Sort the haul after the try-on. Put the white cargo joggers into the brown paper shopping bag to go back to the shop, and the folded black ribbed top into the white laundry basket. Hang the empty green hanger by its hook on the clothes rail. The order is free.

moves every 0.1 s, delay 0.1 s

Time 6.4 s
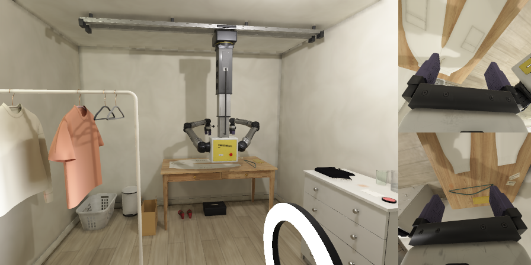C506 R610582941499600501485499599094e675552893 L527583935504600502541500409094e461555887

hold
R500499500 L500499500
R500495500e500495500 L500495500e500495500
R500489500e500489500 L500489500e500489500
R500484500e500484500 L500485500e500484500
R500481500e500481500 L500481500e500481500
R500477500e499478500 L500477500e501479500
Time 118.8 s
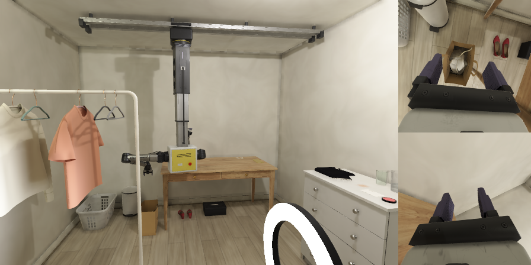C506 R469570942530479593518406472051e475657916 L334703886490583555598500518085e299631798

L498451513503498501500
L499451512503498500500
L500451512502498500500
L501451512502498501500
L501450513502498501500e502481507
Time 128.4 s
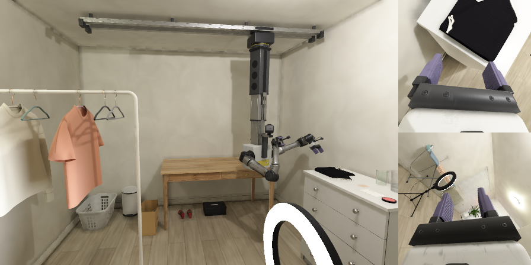C506 R680570695491479403476406523051e669657719 L803609756533574442414500450085e812597857

B509525444
B507522450
B505520455
B504518460
B503514466
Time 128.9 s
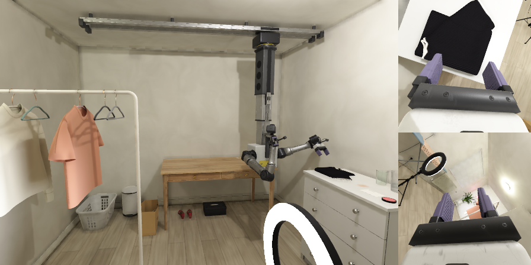C506 R667570697472479406481406527051e660657723 L799609733522574437406500467085e828597829

B502511473
B501509479
B500506485
B500503492
hold
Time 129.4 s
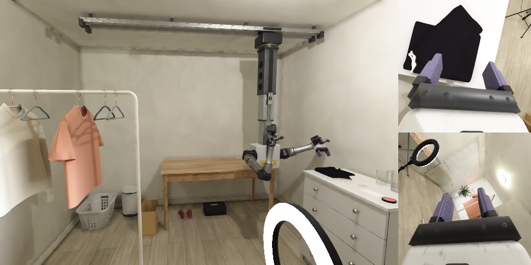C506 R658570700462479410484406529051e655657726 L794609721514574435402500478085e833597815

hold
hold
hold
hold
hold
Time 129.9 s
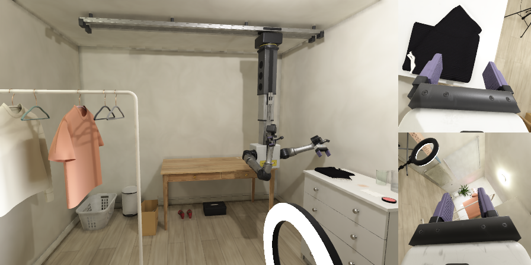C506 R658570700461479410485406529051e654657726 L793609721514574435402500478085e833597815

hold
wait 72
L499504497
L497510494500501500500
L495517490500502500500
L494523486501503500500
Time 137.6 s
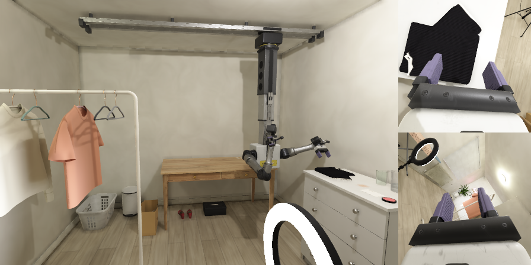C506 R658570700461479410485406529051e654657727 L793612719513574434402500480085e833598814

L492529482501503500500
L492533480501503500500
L492533482500503500500
L494531486500503500500e498507489
L496528491
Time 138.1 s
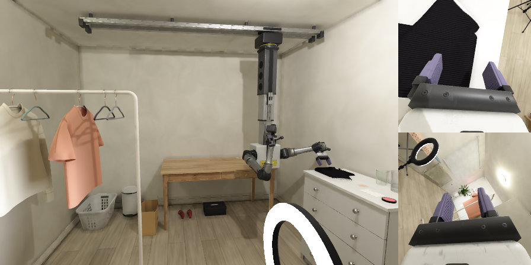C506 R658570700461479410485406529051e654657727 L789628709510575435401500485085e832602806

L499525494500501500500
L500522497
L500518499
L500514500
L500510500
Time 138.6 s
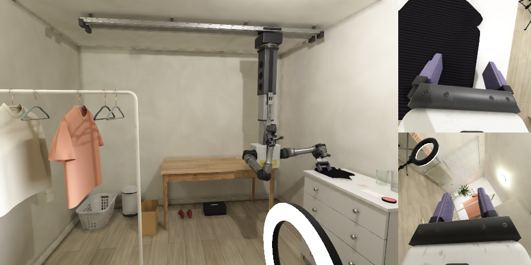C506 R658570700461479410485406529051e654657727 L788641707509575435401500486085e832607803

L500507500
L500505500
hold
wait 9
L500503500
L500504500500500500460
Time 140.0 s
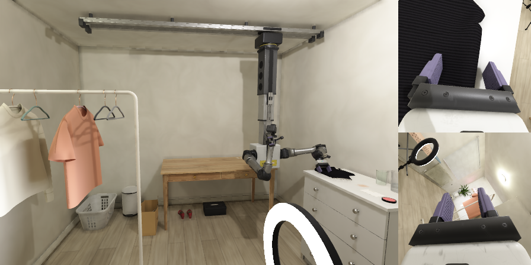C506 R658570700461479410485406529051e654657727 L788643707509575435401500486085e832608803

L500504500500500501460
L500504500501500501460
hold
hold
L499503500500500501460
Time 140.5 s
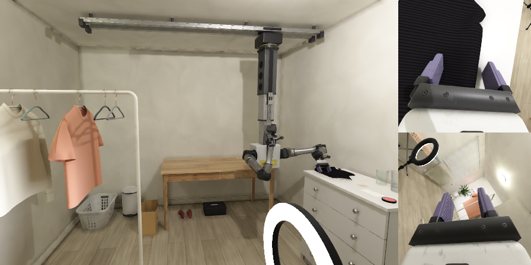C506 R658570700461479410485406529051e654657727 L788643707510575435401501486077e832608803

L499503500500500501460
L498503500500500501490
L498504500500500501490
L498504500500500501490
L499504501501500502490
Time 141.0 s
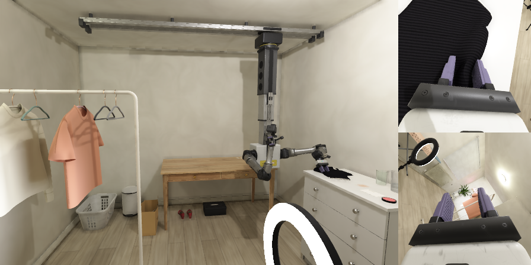C506 R658570700461479410485406529051e654657727 L788643707510575435401501486037e832608803

L500504501501500501490
L501504501501500500490
L500504501500500501490
L498504500500500501490
L498504500501500501490
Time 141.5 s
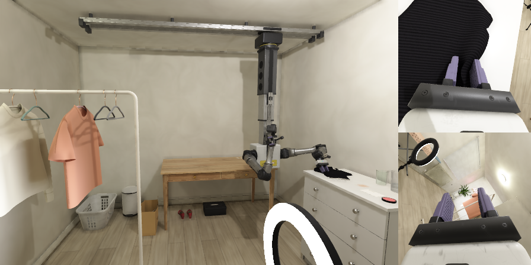C506 R658570700461479410484406529051e654657727 L789643707510575435401501486027e832608803

L500504500501500500490
L500504501500500500490
L499504501500500501490
L499504501501500501490
L499504501501500501491
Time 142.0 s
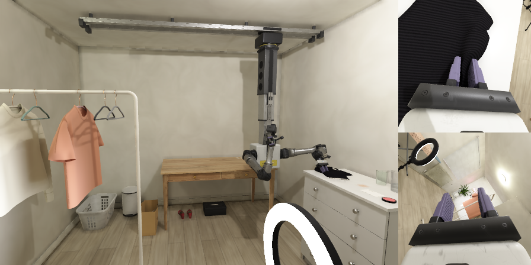C506 R658570700461479410485406529051e654657727 L788643707510575434401501486019e832608803

L500504500501500500494
L500504501501500500494
L500504501501500500494
hold
hold
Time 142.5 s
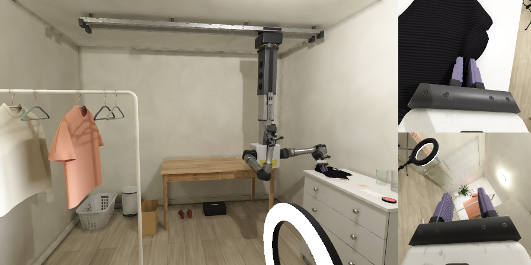C506 R658570700461479410485406529051e654657727 L788643707509575435401500486009e832608803

L500504501500500500495
L500504501500500500495
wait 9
L501503501
L501500501
L501496501
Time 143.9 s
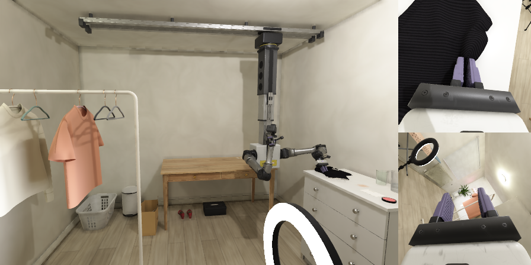C506 R658570700461479410485406529051e654657727 L788643707509575434401500486009e832608803

L501488500
L501480500e498489502
L502473500
L502468501
L501463503
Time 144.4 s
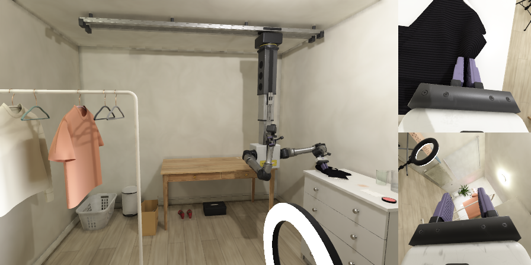C506 R658570700461479410485406529051e654657727 L789635707509575435401500486009e832605804

L501459503499499500500
L500454504
L500451505499499500500e494479504
L500449506499499500500e492477503
L500449506499499500500e492479502
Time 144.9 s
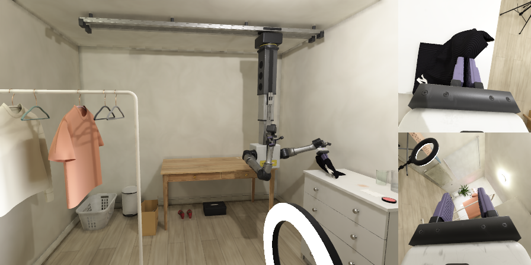C506 R658570700461479410485406529051e654657727 L789612709510574434401500485009e829596805

L499449505498499500500e491480501
L499450505
L500455505499499500500
L500462504499499499500
L500472503499499499500
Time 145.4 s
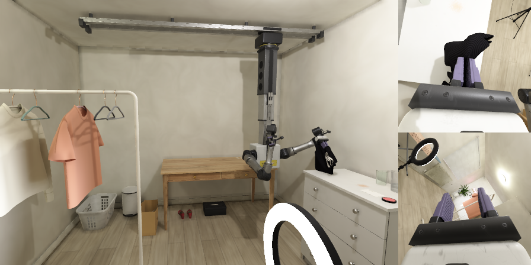C506 R658570700461479410485406529051e654657727 L789585712511573433401500483009e824585806

L500483502499499500500
L500492501
hold
hold
hold
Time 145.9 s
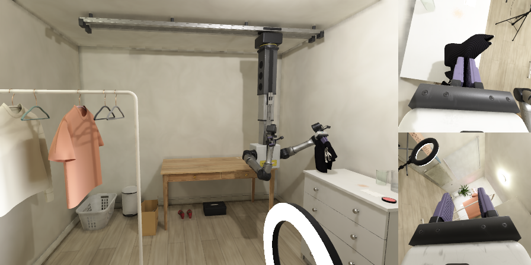C506 R658570700461479410485406529051e654657727 L789576713513572432402500482009e822582805

hold
hold
hold
hold
hold
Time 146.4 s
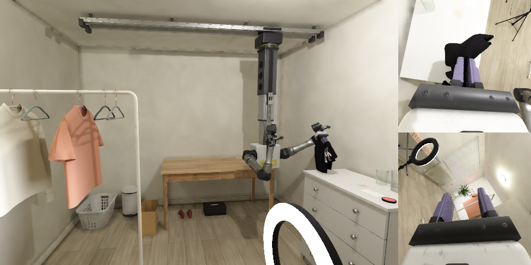C506 R658570700461479410485406529051e654657727 L789576713513572432402500482009e822582805

hold
B500498502
B500495506
B499491510
B499487515
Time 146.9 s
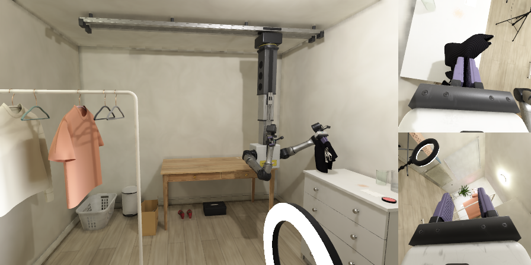C506 R658570700462479410484406529051e654657726 L789576714513572432402500481009e822582806

B499483520
B497479525
B496475529
B496471533
B494467537
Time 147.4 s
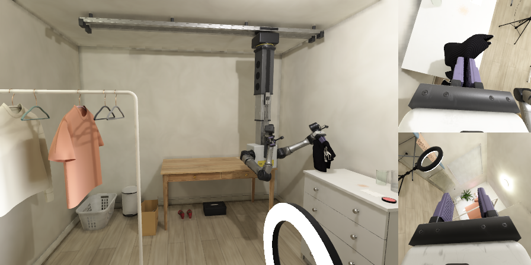C506 R659570697469479407482406528051e653657722 L789576721518572433404500473009e814582816

B492462541
B491458545
B488455548
B485452551
B482448554
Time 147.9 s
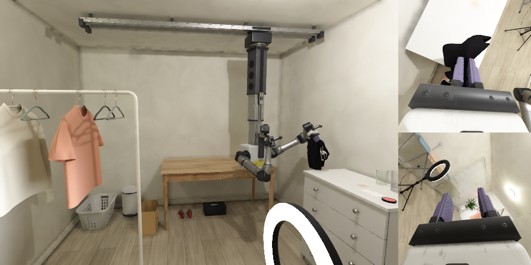C506 R660570693485479404478406524051e650657717 L784576737529572437409500458009e793582835

B478446557
B475444559
B471442561
B467441563
B463441565
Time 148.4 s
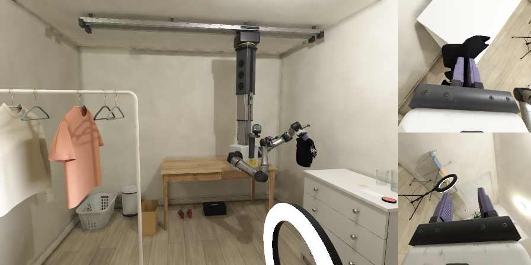C506 R658570693506479403473406519051e643657714 L769576764542572445420500440008e757582861

B459441566
B456442567
B452444567
B449447567
B447450567
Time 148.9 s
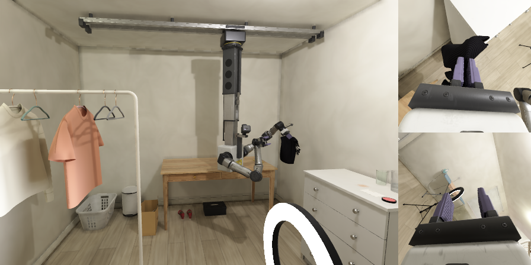C506 R651570700531479407469406512051e632657718 L741576797555572457438500421008e705582888

B446453566
B444457566
B443462564
B444465562
B445469561
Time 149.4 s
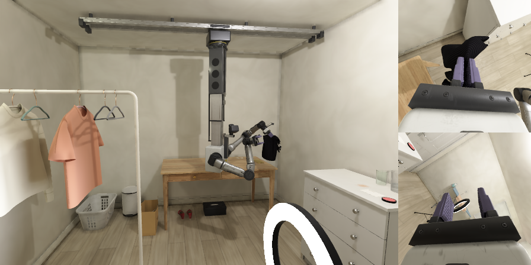C506 R641570716553479418467406503051e617657728 L703576832564572472460500408008e645582911

B446474559
B448477557
B451481553
B454485550
B457488547
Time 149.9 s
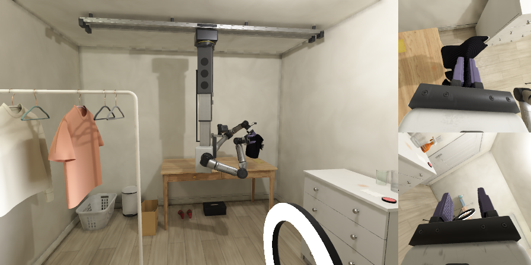C506 R628570735570479432467406496051e603657741 L663576862568572487481500402008e590582926

B461490544
B465492540
B469495537
B473496532
B477497528
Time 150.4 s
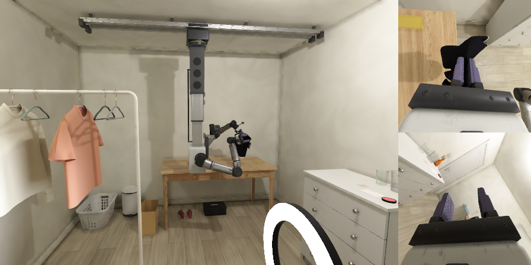C506 R618570752580479444468406491051e592657754 L632576883569572498497500400008e549582934

B480498523
B484499519
B488500514
B493500509
B496499505
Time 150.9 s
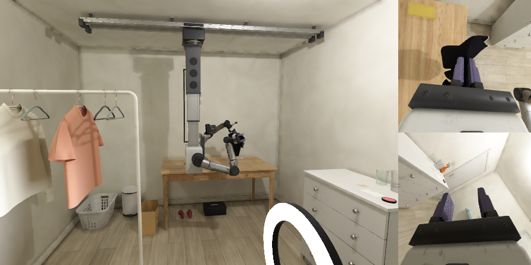C506 R612570762584479451469406488051e586657761 L615576893569572504506500400008e528582937

B498499503
B496500505
B492500509
B487500515
B483500520
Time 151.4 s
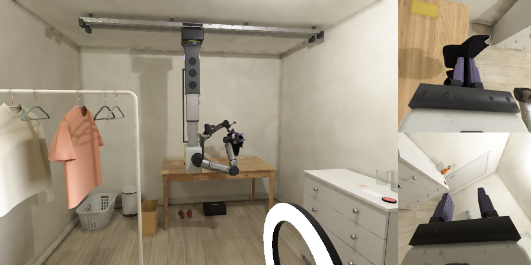C506 R611569764586479453469406487051e585657763 L611576896569572506508500400008e523582938

B479500524
B475500529
B471501533
B466503537
B462504541
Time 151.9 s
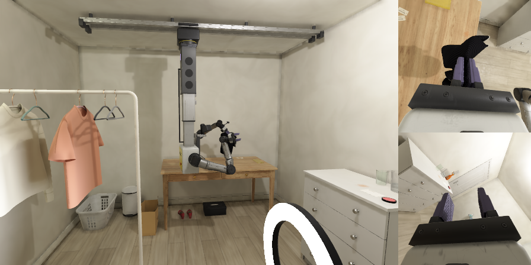C506 R603569776590479461471406485051e577657772 L590576907568572512518500402008e498582940

B458504546
B454506549
B450510552
B446513555
B443515558
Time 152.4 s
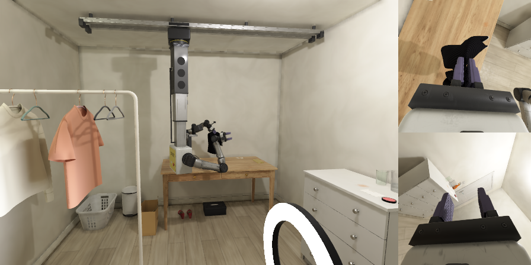C506 R582569797595479478474406480051e557657789 L546576924565572524535500406008e449582940

B441519560
B439523562
B437526564
B437530565
B438535566
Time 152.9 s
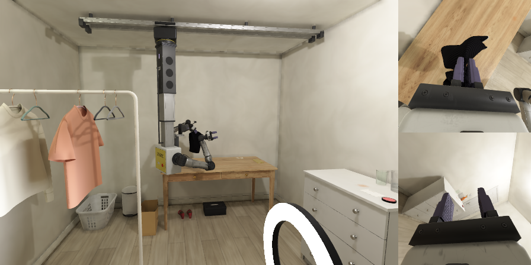C506 R545569825598479501480406474051e522657811 L481576940558572539556500417008e383582933

B438539567
B439541568
B441544568
B445548567
B448550567
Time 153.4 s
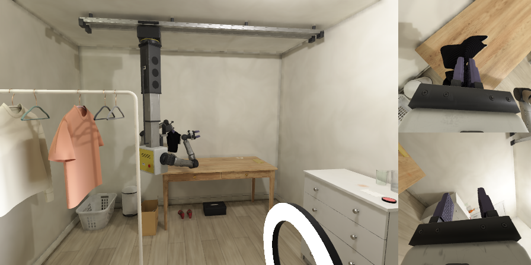C506 R494570853594479525487406470051e476657834 L402576948546572552575500434008e310582917

B451550566
B455552565
B460552562
B465551560
B469549558
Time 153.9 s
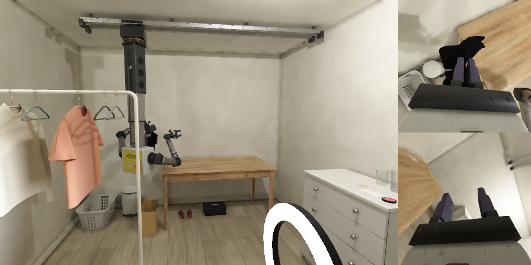C506 R437570877585479548495406468051e424657855 L324576946532572562589500455008e242582893

B472547555
B477546552
B481543549
B484539546
B487535542
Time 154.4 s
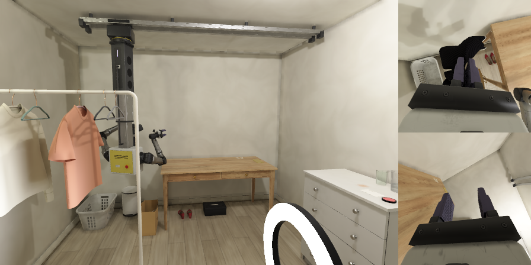C506 R386570894573479565502406467051e379657869 L262576938518572567597500474008e193582869

B489532538
B491529533
B494525529
B496520525
B496516520
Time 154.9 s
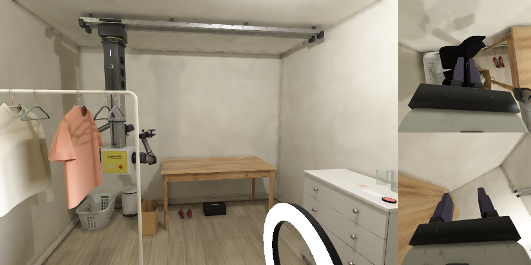C506 R355570901564479574506406468051e348657876 L226576929509572569599500487008e165582851

B497512515
B499509510
B499505505
hold
hold
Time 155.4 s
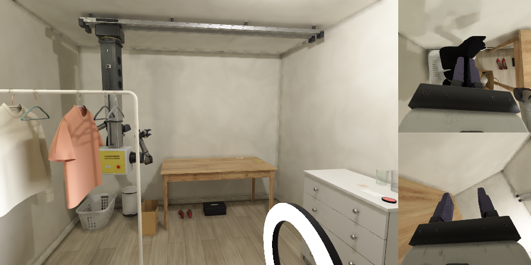C506 R340570905560479577508406468051e337657878 L210576925505572569600500493008e155582843

hold
hold
hold
hold
hold
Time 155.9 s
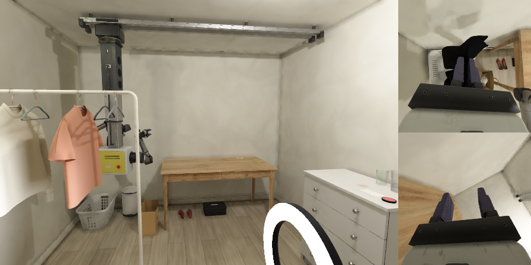C506 R340570905560479577508406468051e337657878 L210576925505572569600500493008e155582844

hold
hold
hold
hold
hold
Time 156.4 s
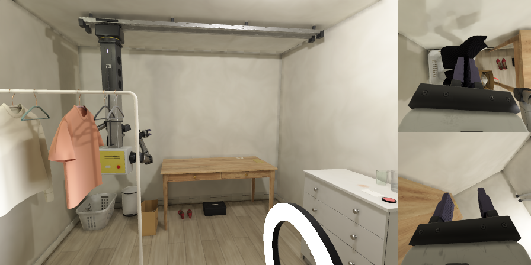C506 R340570905560479577508406468051e337657878 L210576924505572569600500493008e155582844

hold
hold
hold
hold
hold
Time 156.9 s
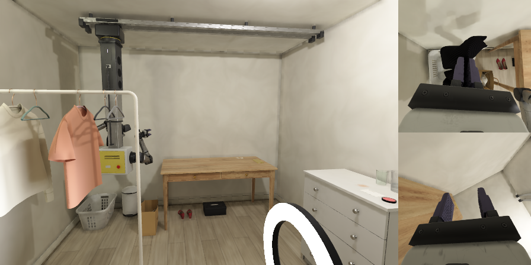C506 R340570904560479577508406468051e337657878 L210576924505572569600500493008e155582844

hold
hold
hold
hold
hold
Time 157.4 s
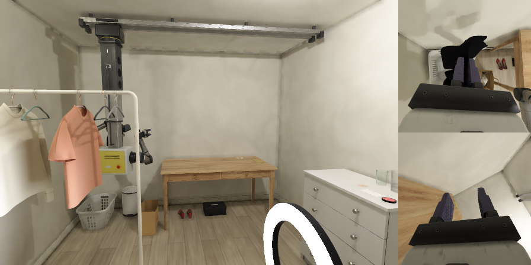C506 R340570904560479577508406468051e337657878 L210576924505572569600500493008e155582844

hold
hold
hold
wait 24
R500503500 L500502500
R500508500e500508500 L500507500e500507500
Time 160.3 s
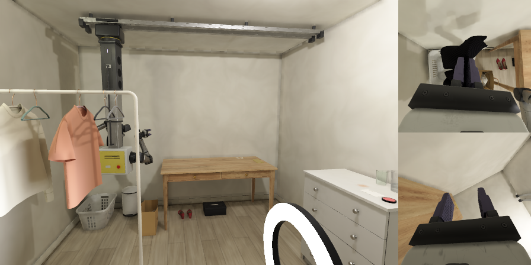C506 R340570905560479577508406468051e337657878 L210576924505572569600500493008e155582844

R500513500e500513501 L500513500e501514500
R500518500e500518501 L500519500e501519500
R500522500e500522500 L500522500e499522500
R500527500e500527498 L500526500e498524500
R500526500e500526498 L500526500e498523500
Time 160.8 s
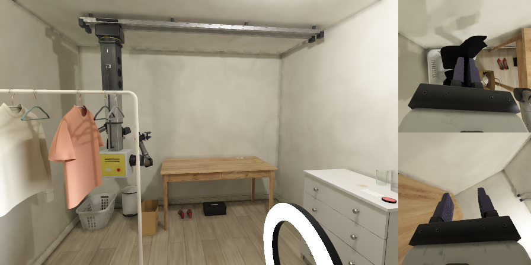C506 R340580905560479577508406468051e337665878 L210586925505572569600500493008e155590844

R500520500e500521500 L500521500e499520500
R500519500e500519500 L500518500e500519500
R500518500e500518500 L500518500e500519500
R500518500e500518500 L500518500e500518500
R500517500e500517500 L500517499e500517499
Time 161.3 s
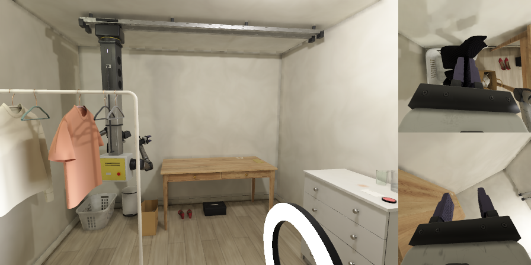C506 R340591904560479577508406468051e338678878 L210598925505572569600500493008e155602844

R500518500e500518500 L500517500e500518499
R500519500e500519500 L499519500e500519500
R500519500e500519500 L500519500e500519500
R500519500e500519500 L500519500e500519500
R500519500e500519500 L500518500e500519500
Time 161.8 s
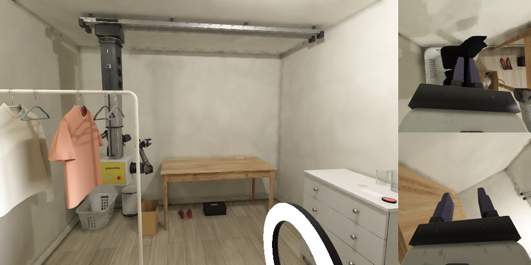C506 R340601904560479577508406468051e338688878 L210608924505572569600500493008e155612844

R500519501e500519500 L500518500e500519500
R500517501e500518501 L500517500e501518500
R500518500e500518501 L500519500e501519499
R500520499e500520500 L500520500e500520499
R500519500e500519500 L500518500e501519500
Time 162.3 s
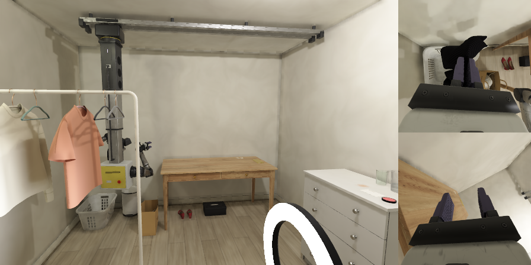C506 R340611905560479577508406468051e338698878 L210617924505572569600500493008e155622844

R500514500e500514502 L500514500e502517500
R500508500e500508502 L500508500e502511500
R500503500
hold
hold
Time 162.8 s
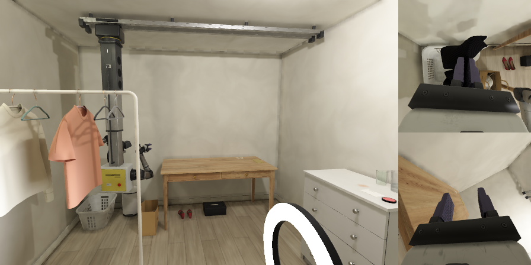C506 R341617904560479577508406468051e337704878 L210623924505572569600500493008e156629844

hold
hold
hold
L497506500
L494513499500499500500
L489524498499498500500
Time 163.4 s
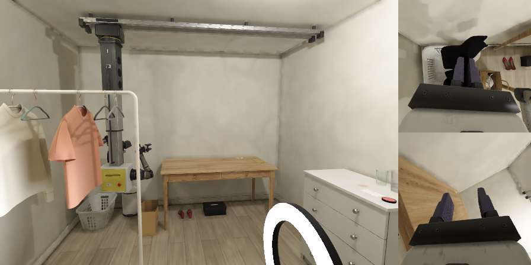C506 R341617904560479577508406468051e338704878 L210625924505572569600500493008e155630843

L485533497499497500500
L482541497499497500500
L480547497499496500500e479523487
L478549496499496500500
L478548496499496500500
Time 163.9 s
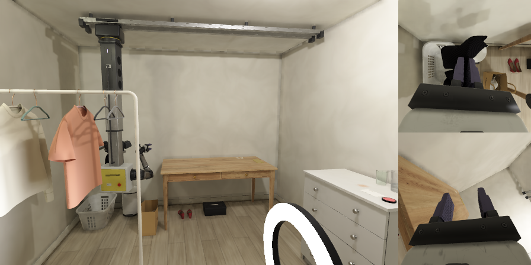C506 R340617904560479577508406468051e338704878 L200646923501573568600500499008e146640839

L478549496499496500500
L478550496499496500500
L479548496499497500500
L479549496499497500500e487521484
L478549496499496500500e489520485
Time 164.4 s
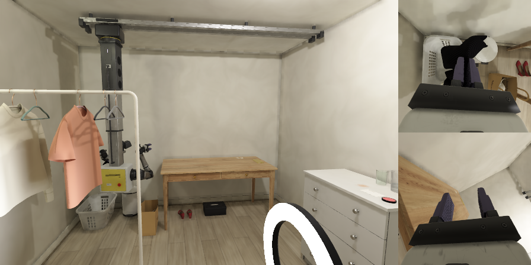C506 R341617904560479577508406468051e338704878 L189673920497574567600500505008e136655832

L478549496499496500500e490521486
L478549496499496500500e491520486
L478548496499496500500e493517487
L478549495499497500500e493517486
L479548494499497500500e494515487
